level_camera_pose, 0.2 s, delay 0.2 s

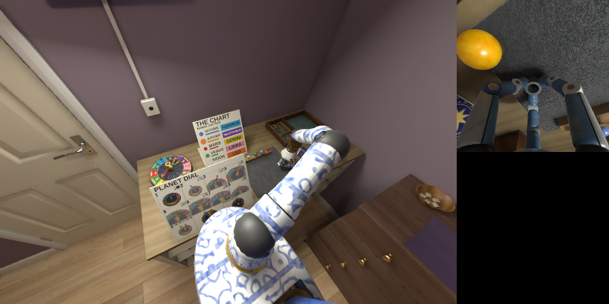R 352 784 565, 0 100 0, -84 0 55, 21, tips 0 -18 146, 16 9 146, -16 10 146. Base. Camera 809, 0 76 65, 100 0 0
R588696391500600500416500555021t500500500i500500500m500500500 B500500500

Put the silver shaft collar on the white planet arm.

R588695391500600500416500555006t500525486i470482477m530483478
